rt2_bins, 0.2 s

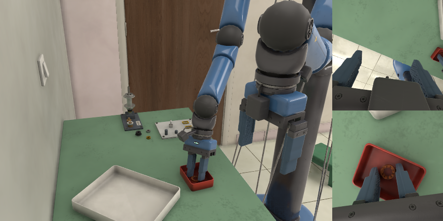R 504 113 22, 27 21 -94, 41 -91 -9, 32. L 596 457 327, 0 0 -100, 0 -100 0, 94. Base. Camera 988 793 631, -44 -80 -42, -88 48 0

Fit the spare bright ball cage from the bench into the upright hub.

0 128 128 146 128 128 126 168 128 128 128 128 128 128 0 128 128 128
